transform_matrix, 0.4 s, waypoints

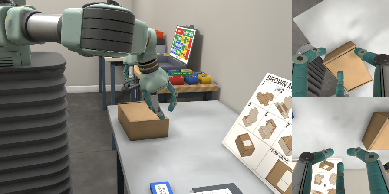R 478 -276 166, 35 8 -93, 48 84 25, 37, tips 0 -26 146, 23 13 146, -23 13 146. L 529 114 156, 10 -1 -99, 99 -9 10, 75, tips 0 45 147, 39 -23 146, -40 -23 147. Base. Camera 103 -1077 478, 35 89 -29, 93 -36 2
right matrix: -0.804 0.484 0.345 0.478 0.540 0.838 0.083 -0.276 -0.249 0.253 -0.935 0.166; gripper: 0.037; thumb: 0.000 -0.026 0.146; index: 0.023 0.013 0.146; middle: -0.023 0.013 0.146
left matrix: 0.092 0.990 0.104 0.529 0.996 -0.092 -0.011 0.114 -0.001 0.105 -0.994 0.156; gripper: 0.075; thumb: 0.000 0.045 0.147; index: 0.039 -0.023 0.146; middle: -0.040 -0.023 0.147
base: 0.000 0.000 0.000

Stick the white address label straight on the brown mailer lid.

right matrix: -0.587 0.684 0.434 0.479 0.791 0.598 0.127 -0.287 -0.173 0.417 -0.892 0.166; index: 0.023 0.013 0.147; middle: -0.023 0.013 0.147
left matrix: 0.093 0.990 0.103 0.532 0.996 -0.093 -0.007 0.120 0.003 0.103 -0.995 0.156; gripper: 0.076; index: 0.040 -0.023 0.146
